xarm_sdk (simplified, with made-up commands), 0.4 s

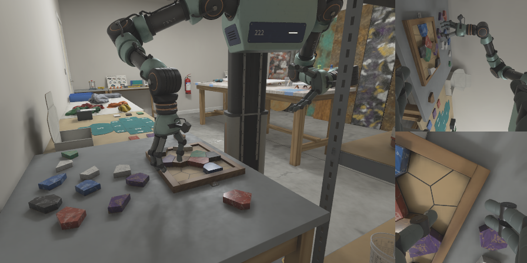R 289 -437 65, 0 1 -100, 63 -78 -1, 62, tips 0 -40 145, 12 38 146, -12 39 147. L 202 28 252, 0 -99 -15, -4 -15 99, 126, tips 0 75 145, 12 -74 147, -12 -74 147. Base. Camera 908 -503 328, -94 23 -27, 25 97 -3
right.set_servo_cartesian([288.8, -437.1, 65.4, -179.6, 0.0, 38.8])
right.set_gripper_position(417)
right.move_thumb(0.0, -40.2, 145.4)
right.move_index(11.5, 38.4, 146.2)
right.move_middle(-11.5, 39.1, 146.5)
left.set_servo_cartesian([202.0, 28.1, 251.8, 98.6, -2.2, 0.0])
left.set_gripper_position(850)
left.move_thumb(0.0, 75.1, 145.5)
left.move_index(11.5, -74.1, 146.5)
left.move_middle(-11.5, -74.1, 146.5)
base.move(0.0, 0.0, 0.0)

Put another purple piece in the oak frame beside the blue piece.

right.set_servo_cartesian([352.1, -536.8, 64.9, -180.0, 0.2, 7.4])
right.set_gripper_position(419)
right.move_thumb(0.0, -40.8, 145.5)
right.move_index(11.5, 38.8, 146.2)
right.move_middle(-11.5, 38.9, 146.5)
left.set_servo_cartesian([201.9, 28.1, 251.8, 98.5, -2.2, -0.1])
